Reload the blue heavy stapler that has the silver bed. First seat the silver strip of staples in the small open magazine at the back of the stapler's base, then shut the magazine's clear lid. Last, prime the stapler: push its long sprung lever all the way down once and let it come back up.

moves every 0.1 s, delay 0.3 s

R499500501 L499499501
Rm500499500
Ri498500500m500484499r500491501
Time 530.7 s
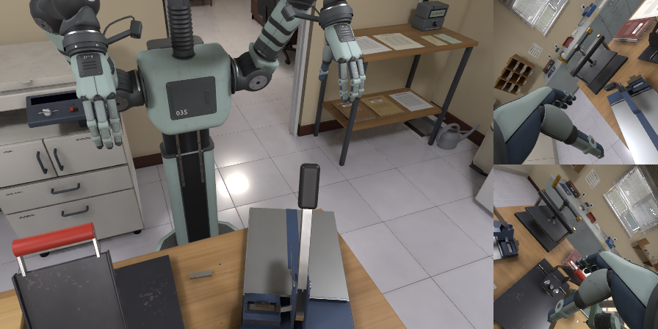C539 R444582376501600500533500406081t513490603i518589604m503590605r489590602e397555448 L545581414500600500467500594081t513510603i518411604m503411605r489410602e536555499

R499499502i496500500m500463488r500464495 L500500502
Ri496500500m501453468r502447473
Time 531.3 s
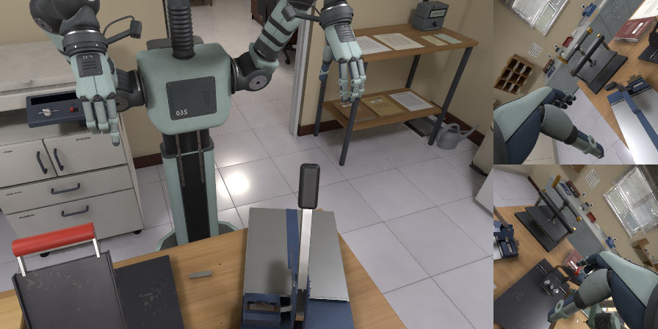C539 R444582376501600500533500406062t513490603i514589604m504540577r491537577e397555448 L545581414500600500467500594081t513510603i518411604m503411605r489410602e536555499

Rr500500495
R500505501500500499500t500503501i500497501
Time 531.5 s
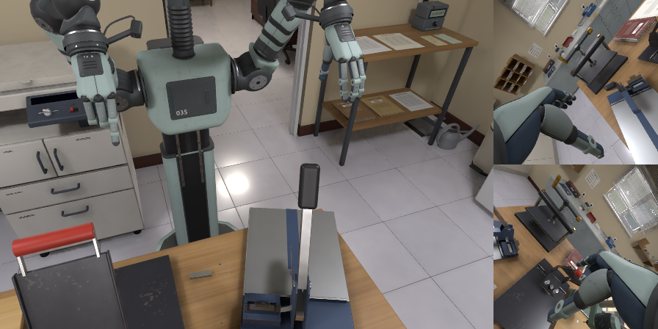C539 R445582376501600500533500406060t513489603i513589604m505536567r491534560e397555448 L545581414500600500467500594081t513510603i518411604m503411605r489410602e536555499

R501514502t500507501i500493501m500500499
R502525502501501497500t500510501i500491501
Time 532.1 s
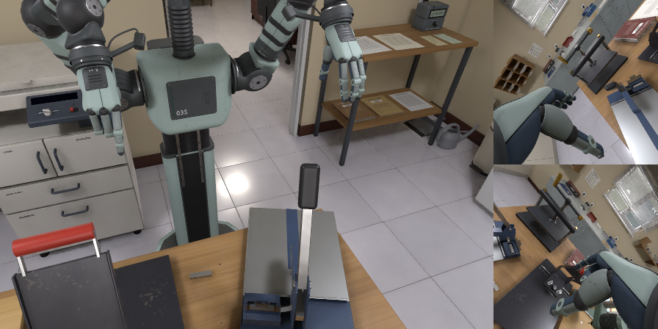C539 R446591377504600501532500405045t513500605i513579605m505536563r491534556e390558445 L545581414500600500467500594081t513510603i518411604m503411605r489410602e536555499

R508554505502502494500t500511500i500489500
R508555505502502494500t500510500i500493500
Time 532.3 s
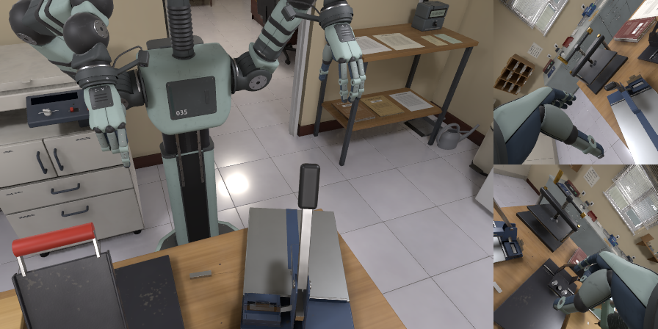C539 R447600377508600501530499405035t513506605i513572605m505536563r491534556e385562442 L545581414500600500467500594081t513510603i518411604m503411605r489410602e536555499

R508555505502502494500t500508499i500491499m500500499r500500499
R508556505502502494500t500497500i500499500r500501500e494519484
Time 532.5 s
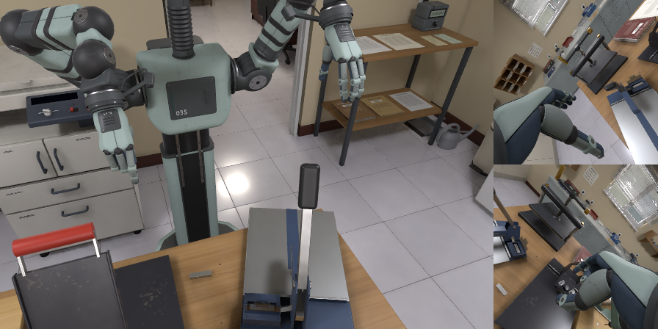C539 R449612378512599503529499404025t513513605i513565605m505536563r491534556e380566439 L545581414500600500467500594081t513510603i518411604m503411605r489410602e536555499

R508555505501502494500t500498500i500498500r500501500
R508554505501502494500t500499500i500501500r500500501
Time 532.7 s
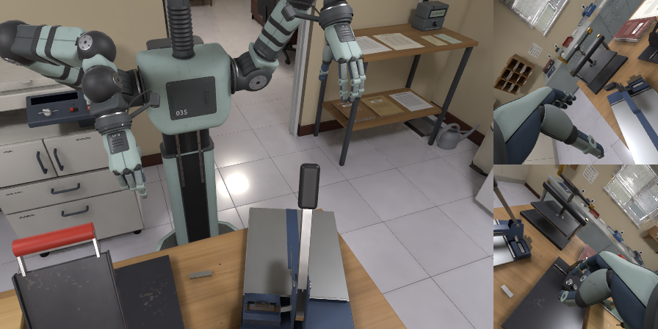C539 R451623379516599504527499404018t513518604i513561605m505536563r491534555e378570435 L545581414500600500467500594081t513510603i518411604m503411605r489410602e536555499

R508555504502502494500t501516497i501486497m500500499r500500499
R507555504502502494500t500501500i499500500m500500501r500499500
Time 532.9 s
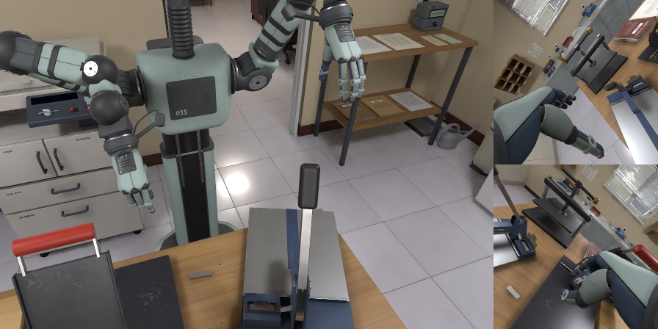C539 R453638380522597504525499403020t513516604i513560605m505536562r491534555e377574432 L545581414500600500467500594081t513510603i518411604m503411605r489410602e536555499

R507555504501502494500t500504500i500498500m500500501
R507556505501502493500t499495501i499506501
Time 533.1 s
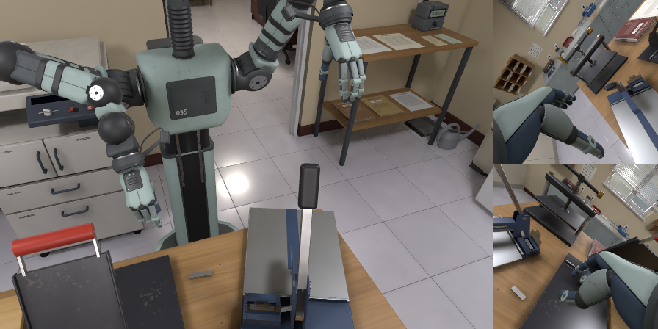C539 R455649380526596506524499403009t513523603i513554604m505536561r491534555e377579428 L545581414500600500467500594081t513510603i518411604m503411605r489410602e536555499

R507555505502502493500e503536481
R506552504502502493500e502537483
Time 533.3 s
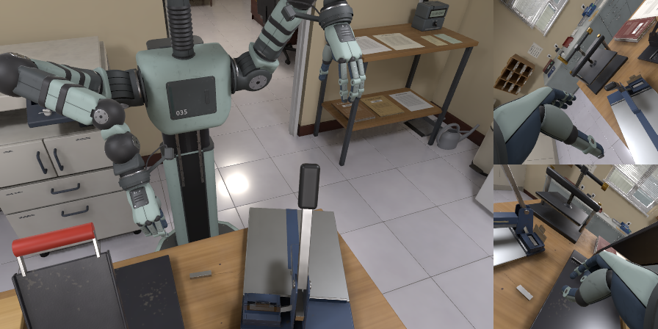C539 R457661381530595506522499402012t513522604i513556605m505536562r491533555e377584425 L545581414500600500467500594081t513510603i518411604m503411605r489410602e536555499

R505547503501502493500e504535486
R504540503501502494500e502530490
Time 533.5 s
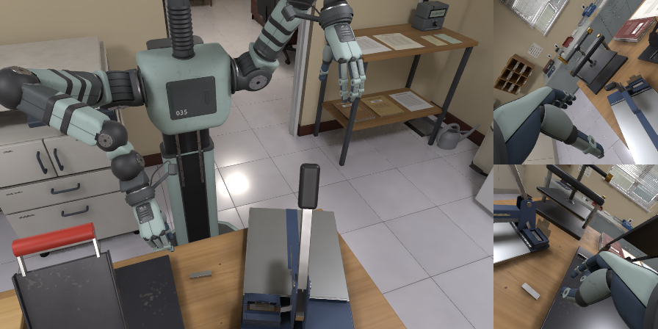C539 R459672382535593507520500402015t513520604i513559605m505536563r491533555e378591421 L545581414500600500467500594081t513510603i518411604m503411605r489410602e536555499

R503533503501502495500
R502525502
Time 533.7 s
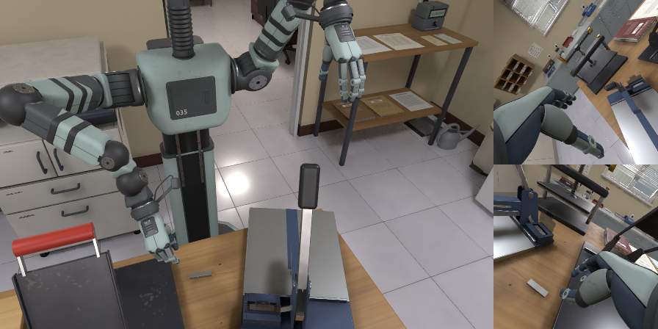C539 R459680382538592507519500402015t512520604i513559605m505536563r491533555e378598418 L545581414500600500467500594081t513510603i518411604m503411605r489410602e536555499

R501517502
R501509502
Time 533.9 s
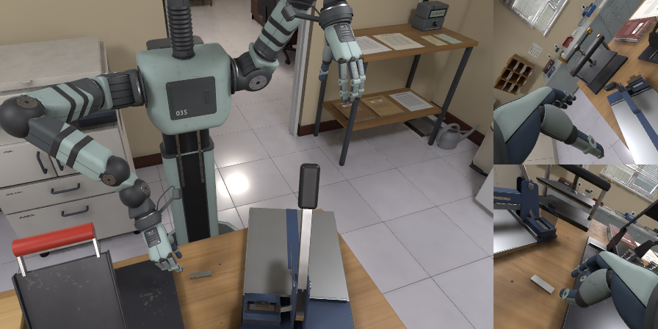C539 R460688382542590507517500401015t512520604i513559605m505536563r491533555e378604416 L545581414500600500467500594081t513510603i518411604m503411605r489410602e536555499

hold
hold
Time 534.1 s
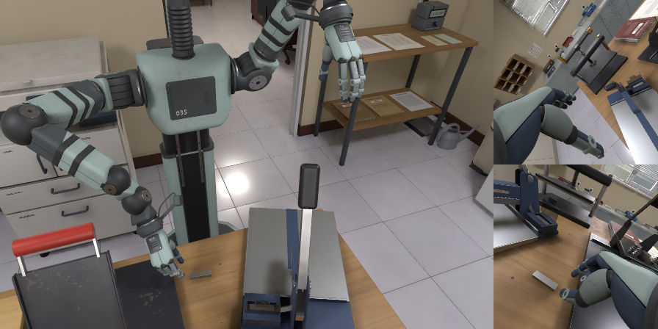C539 R460692382543590507517500401015t512520604i513559605m505536563r491533555e379606415 L545581414500600500467500594081t513510603i518411604m503411605r489410602e536555499

R500499501
hold
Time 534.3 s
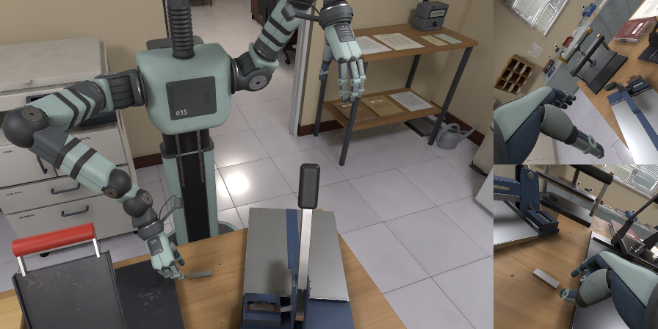C539 R461692382543590507517500401015t512520604i513559605m505536563r491533555e379607415 L545581414500600500467500594081t513510603i518411604m503411605r489410602e536555499

hold
hold
R500498502
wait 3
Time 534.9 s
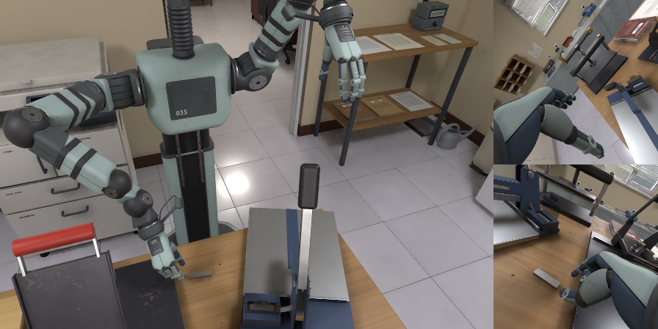C539 R461692383543590507517500401015t512520604i513559605m505536563r491533555e379607415 L545581414500600500467500594081t513510603i518411604m503411605r489410602e536555499

R500500501
R502501501
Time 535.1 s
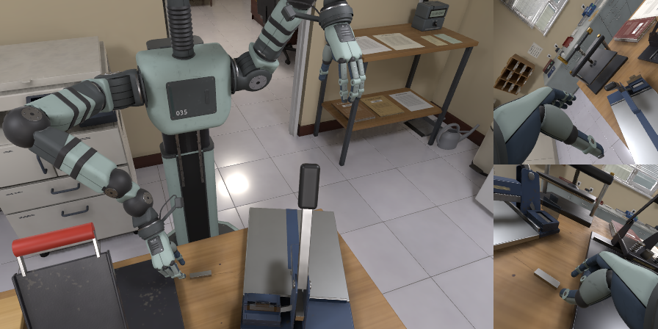C539 R461692383543590507517500401015t512520604i513559605m505536563r491533555e379607415 L545581414500600500467500594081t513510603i518411604m503411605r489410602e536555499

R504502502
R505502502
R504502502
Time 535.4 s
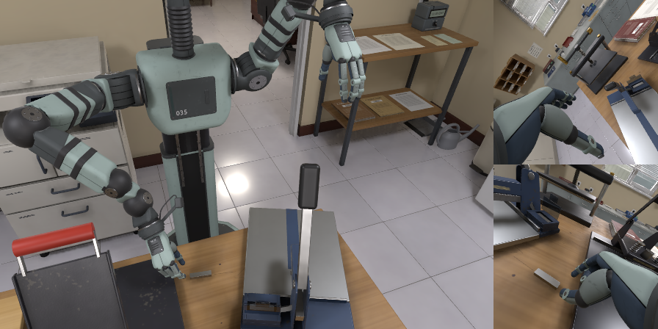C539 R461692383543590507517500401015t512520604i513559605m505536563r491533555e380607415 L545581414500600500467500594081t513510603i518411604m503411605r489410602e536555499

R504503502500501500500
R505503502
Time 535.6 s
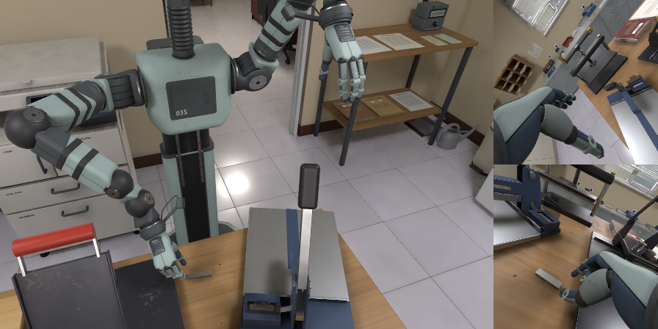C539 R462693383543590507517500401015t512520604i513559605m505536563r491533555e381607415 L545581414500600500467500594081t513510603i518411604m503411605r489410602e536555499

R505503502
R504502502
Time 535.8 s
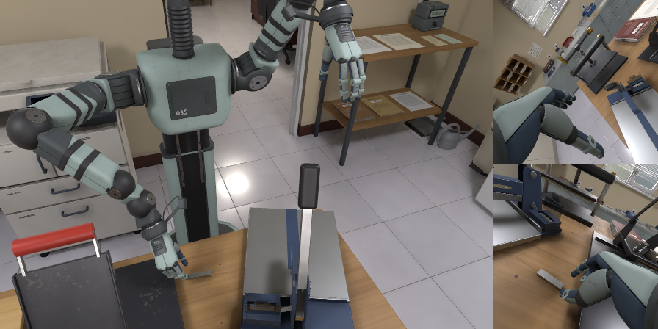C539 R463693383543590507517500401015t512520604i513559605m505536563r491533555e382608414 L545581414500600500467500594081t513510603i518411604m503411605r489410602e536555499

R504502502
R505502502
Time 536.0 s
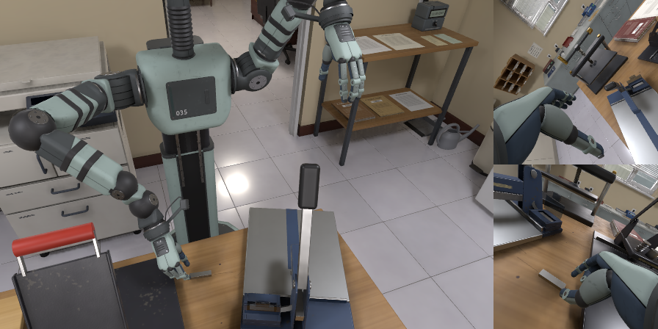C539 R464694383543590507516500401015t512520604i513559605m505536563r491533555e383608414 L545581414500600500467500594081t513510603i518411604m503411605r489410602e536555499

R504503502
R504503502500501499500
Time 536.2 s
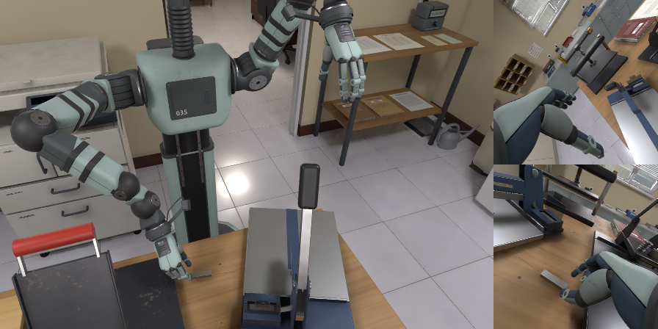C539 R465695384543590507516500401015t512520604i513559605m505536563r491533555e384608413 L545581414500600500467500594081t513510603i518411604m503411605r489410602e536555499

R503504502
R503504502
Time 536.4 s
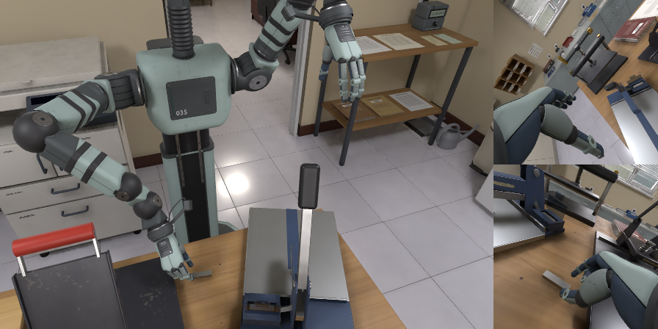C539 R466695384543590507516500401015t512520604i513559605m505536563r491533555e386609413 L545581414500600500467500594081t513510603i518411604m503411605r489410602e536555499

R502505502
R502505502
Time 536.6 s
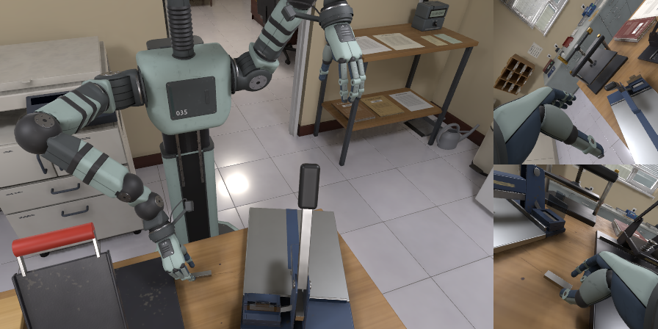C539 R467697384543590507515500401015t512520604i513559605m505536563r491533555e386610413 L545581414500600500467500594081t513510603i518411604m503411605r489410602e536555499

R501505501
R500505501
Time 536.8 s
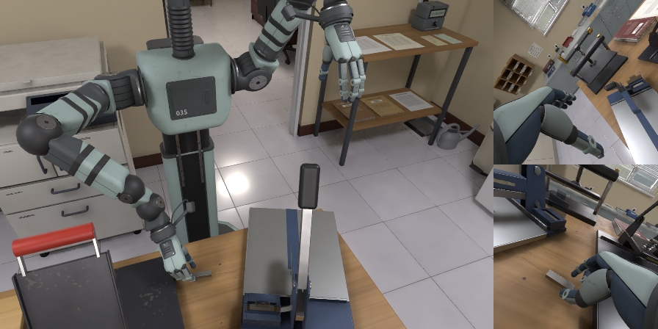C539 R467697384544590507515500401015t512520604i513559605m505536563r491533555e387610412 L545581414500600500467500594081t513510603i518411604m503411605r489410602e536555499

R499505501
R499505501
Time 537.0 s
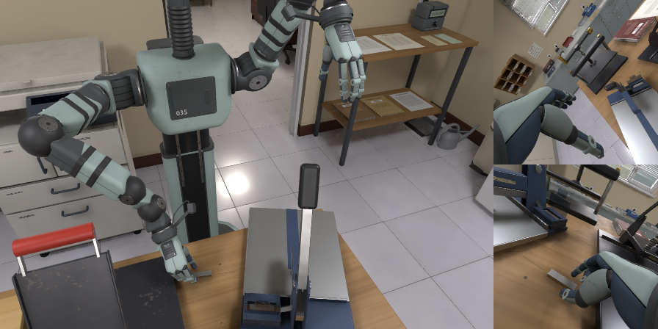C539 R468699384544590507515500401015t512520604i513559605m505536563r491533555e388611412 L545581414500600500467500594081t513510603i518411604m503411605r489410602e536555499

R500499501
hold
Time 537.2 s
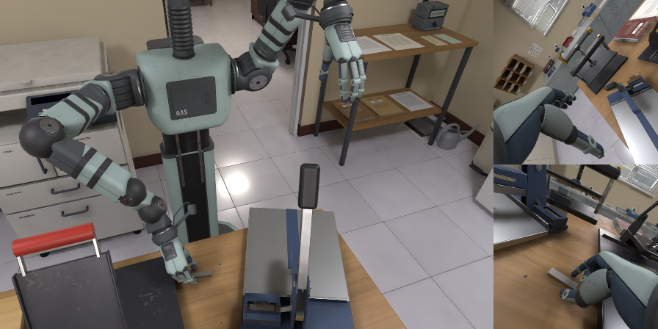C539 R468700384544590507515500401016t512519604i513559605m505536563r491533555e388612412 L545581414500600500467500594081t513510603i518411604m503411605r489410602e536555499

hold
hold
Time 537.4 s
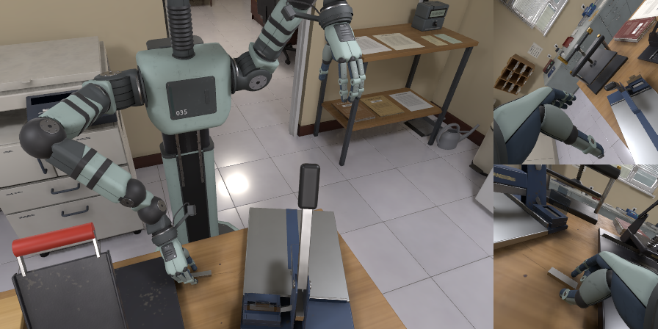C539 R468700384543590507515500401016t513519604i513559605m505536563r491533555e388612412 L545581414500600500467500594081t513510603i518411604m503411605r489410602e536555499

hold
hold
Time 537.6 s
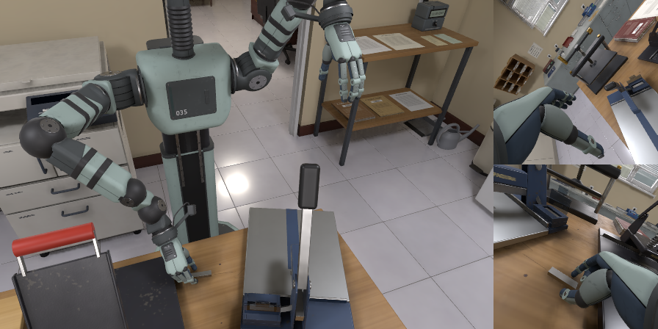C539 R468700384543590507515500401016t513519604i513559605m505536563r491533555e388612412 L545581414500600500467500594081t513510603i518411604m503411605r489410602e536555499

Rt500501500i500501500
Rt500504500i500497500
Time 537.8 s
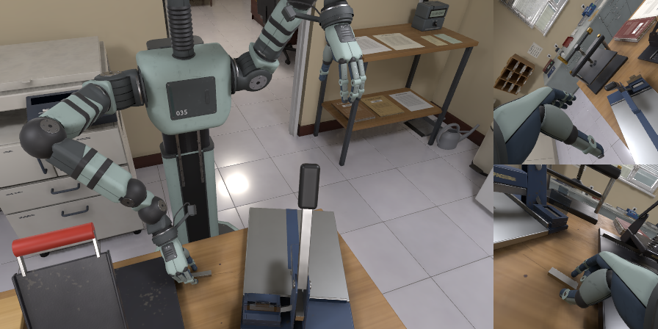C539 R468700384543590507515500401016t512519604i513559605m505536563r491533555e388612412 L545581414500600500467500594081t513510603i518411604m503411605r489410602e536555499

Rt500505500
hold
Rt500504500i500496500
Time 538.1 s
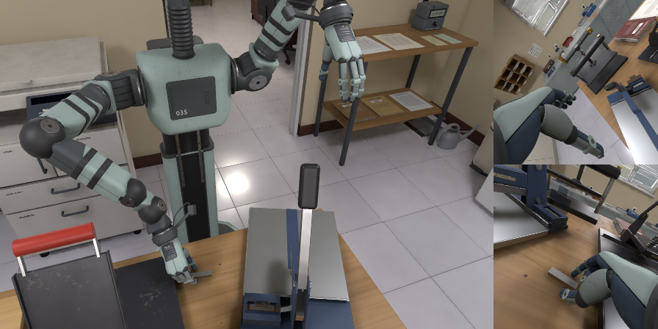C539 R468700384543590507515500401015t513520604i513559605m505536563r491533555e388612412 L545581414500600500467500594081t513510603i518411604m503411605r489410602e536555499

Rt500503500
Rt500503500i500496500
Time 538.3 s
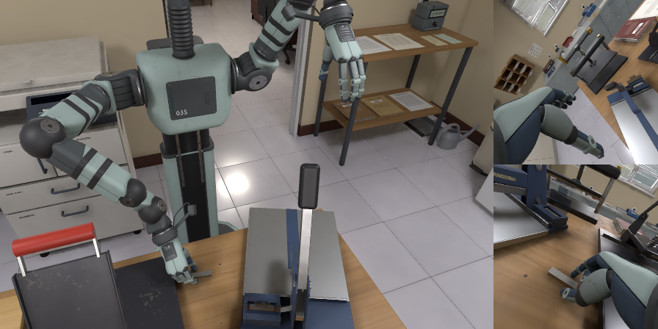C539 R468700384544590507515500401011t513523604i513557605m505536562r491533555e388612412 L545581414500600500467500594081t513510603i518411604m503411605r489410602e536555499

Rt500504500i500496500
Ri500496500
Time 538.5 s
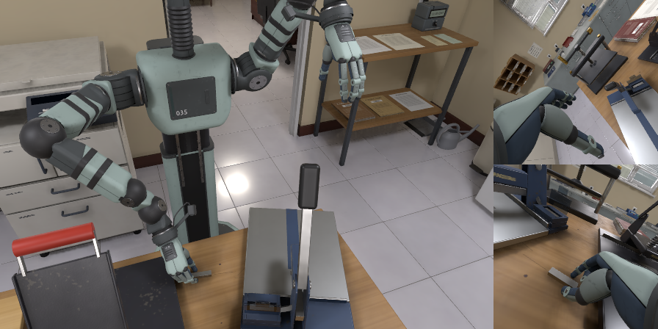C539 R468700384544590507515500401007t513525604i513555605m505536562r491533555e388612412 L545581414500600500467500594081t513510603i518411604m503411605r489410602e536555499

Rt500504500i500496500
Rt500501500i500499500
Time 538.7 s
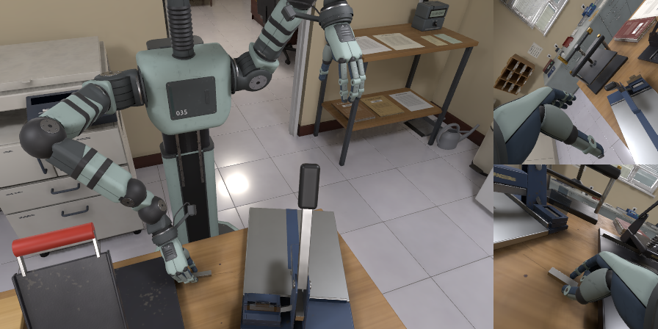C539 R468700384544590507515500401005t513527604i513553605m505536562r491533555e388612412 L545581414500600500467500594081t513510603i518411604m503411605r489410602e536555499

Rt500508497i501492497m500500499r500501499
Rt502515494i503485494m500500497r500500497
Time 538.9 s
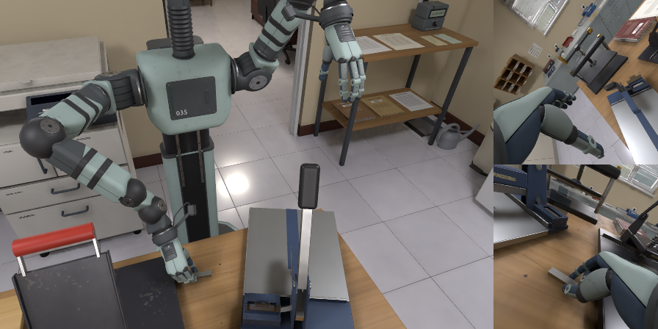C539 R468700384544590507515500401003t513528605i513551606m505536562r491533555e388612412 L545581414500600500467500594081t513510603i518411604m503411605r489410602e536555499

Rt502519492i503482492
Rt502518493i503483493m500500497r500500498
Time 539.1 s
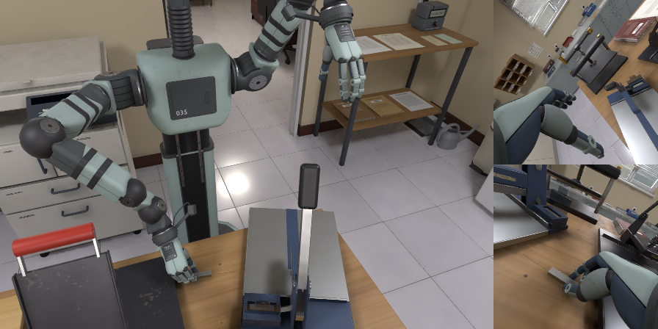C539 R468700384544590507515500401002t513529604i513551605m505536562r491534555e388612412 L545581414500600500467500594081t513510603i518411604m503411605r489410602e536555499

Rm500500497r500500498
Rr500500498
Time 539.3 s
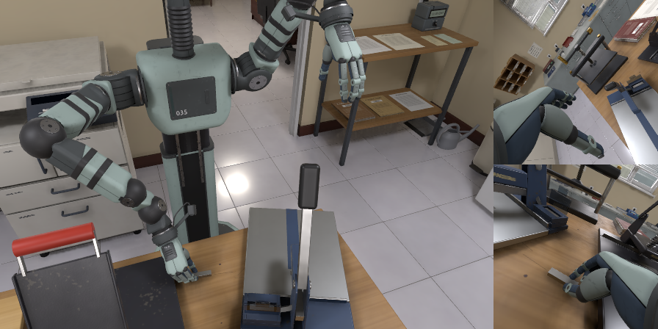C539 R468700384544590507515500401000t513530604i513550605m505536560r491534553e388612412 L545581414500600500467500594081t513510603i518411604m503411605r489410602e536555499

Ri503483493m500500497r500500498
hold
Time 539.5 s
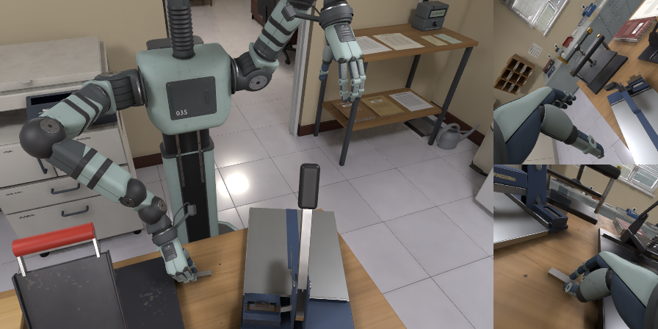C539 R468700384544590507515500401000t513530604i513550605m505536559r491534552e388612412 L545581414500600500467500594081t513510603i518411604m503411605r489410602e536555499

Rm500500497r500501498
R502495500499500501500
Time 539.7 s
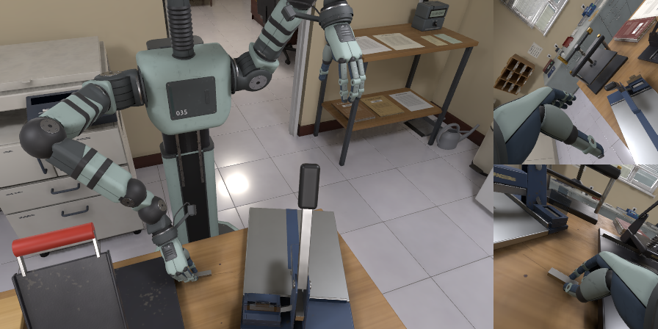C539 R468700384544590507515500401001t513530604i513550605m505537556r491534550e388612412 L545581414500600500467500594081t513510603i518411604m503411605r489410602e536555499

R505489499498501501500
R511482498496502503500m500501498r500501498
R517478496494503505500
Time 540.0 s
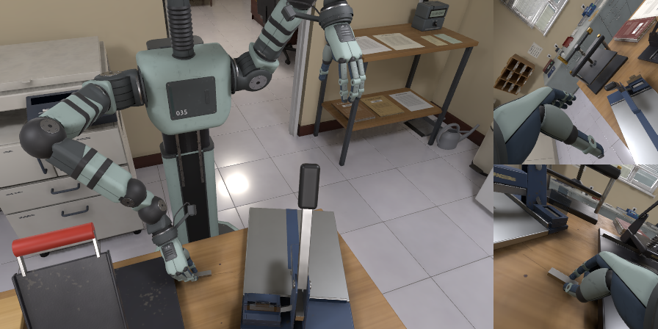C539 R468700384543590507515500401001t513530604i513550605m505537555r491534550e388611412 L545581414500600500467500594081t513510603i518411604m503411605r489410602e536555499

R525474494491504506500
R532472491490505507500
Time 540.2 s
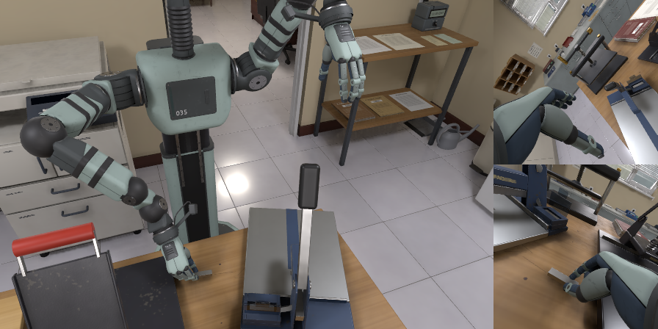C539 R470696383542591504514498401001t513530604i513550605m505537554r491535549e391609412 L545581414500600500467500594081t513510603i518411604m503411605r489410602e536555499

R538471488489506508500
R543472485488506508500
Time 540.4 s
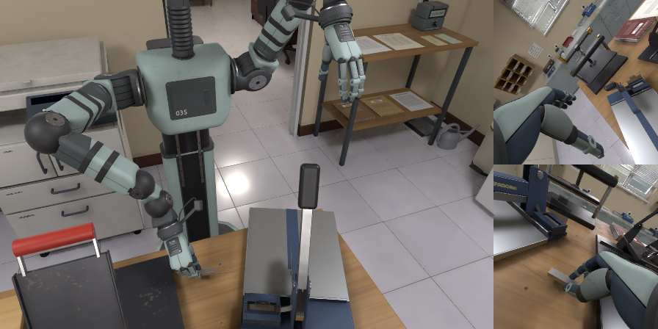C539 R473692382539592500513494401001t513530604i513550605m505537553r491535548e398605411 L545581414500600500467500594081t513510603i518411604m503411605r489410602e536555499

R545476483488506508500
R545480481488506508500
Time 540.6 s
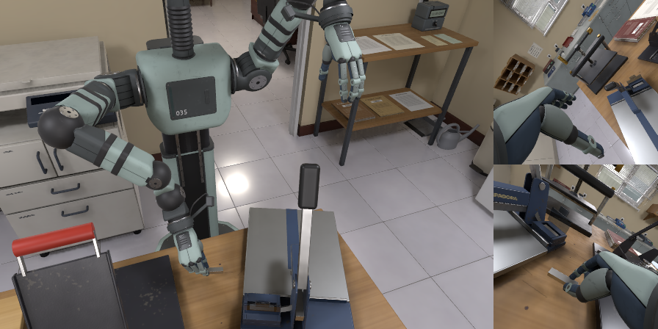C539 R482685379533594490509486401001t513530604i513550605m505538553r491535547e410602412 L545581414500600500467500594081t513510603i518411604m503411605r489410602e536555499

R541486479488505508500
R535492478489505508500
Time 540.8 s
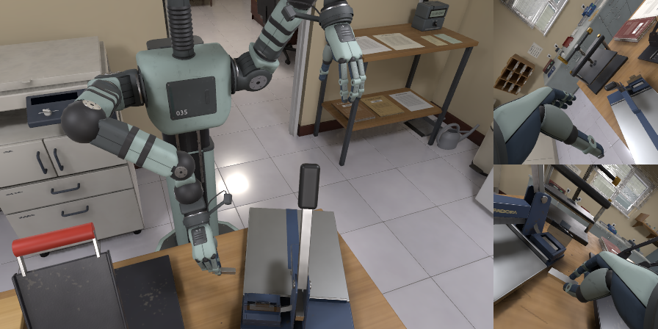C539 R492681375526595481506479402001t513530604i513550605m505538553r491535547e423601414 L545581414500600500467500594081t513510603i518411604m503411605r489410602e536555499

R526497478491504506500
R517501481493503504500
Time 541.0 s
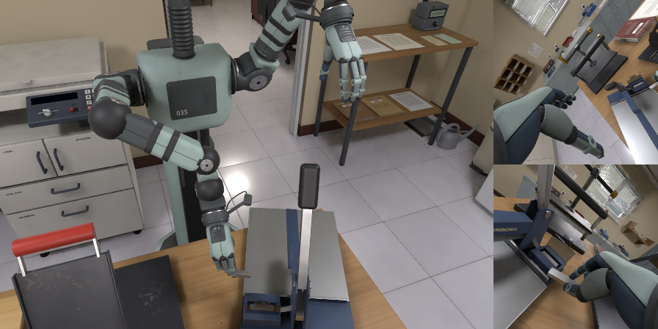C539 R500678370520594473504471404001t513530604i513550605m505538553r491535547e435602418 L545581414500600500467500594081t513510603i518411604m503411605r489410602e536555499

R509504484
R504504489
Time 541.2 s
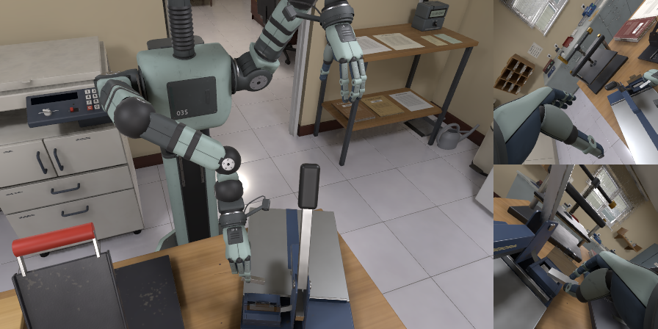C539 R505677366515593468502467406001t513530604i513550605m505538553r491535547e444606422 L545581414500600500467500594081t513510603i518411604m503411605r489410602e536555499

R500502494499500500500
hold
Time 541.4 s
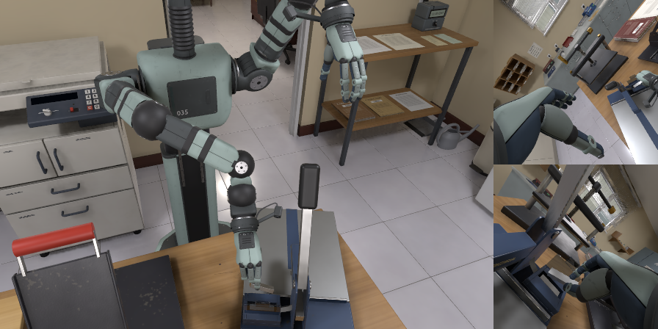C539 R508678362512592464501463407001t513530604i513550605m505538553r491535547e448609424 L545581414500600500467500594081t513510603i518411604m503411605r489410602e536555499

hold
R499499501
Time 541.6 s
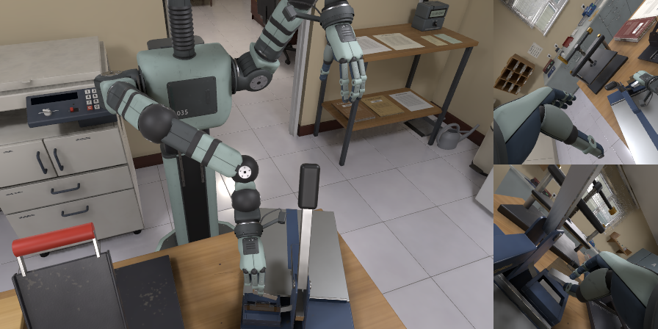C539 R509679360511592463501463407001t513530604i513550605m505538553r491535547e449611425 L545581414500600500467500594081t513510603i518411604m503411605r489410602e536555499

hold
hold
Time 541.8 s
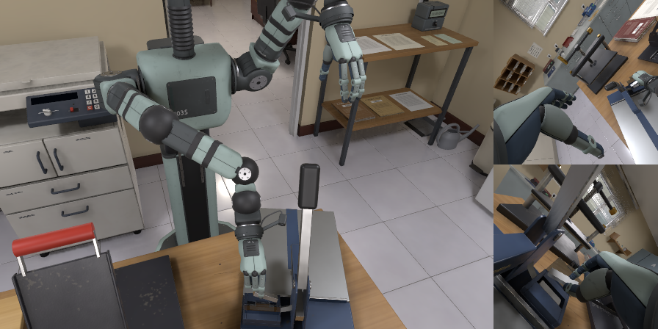C539 R509679359511592463501463407001t513530604i513550605m505538553r491535547e449611425 L545581414500600500467500594081t513510603i518411604m503411605r489410602e536555499

R497502500
R497504500
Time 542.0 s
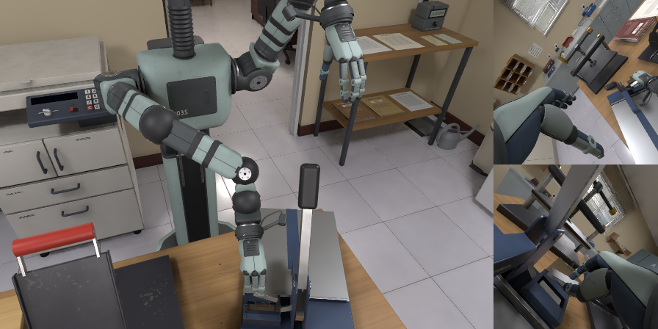C539 R509679360511592463501462407001t513530604i513550605m505538553r491535547e449611425 L545581414500600500467500594081t513510603i518411604m503411605r489410602e536555499

R497505500
R498505501500501499500
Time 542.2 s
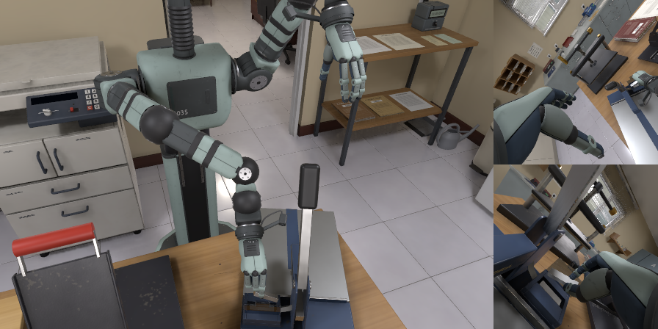C539 R509680359511592463501462407001t513530604i513550605m505538553r491535547e449611425 L545581414500600500467500594081t513510603i518411604m503411605r489410602e536555499

R498505501
R498505501
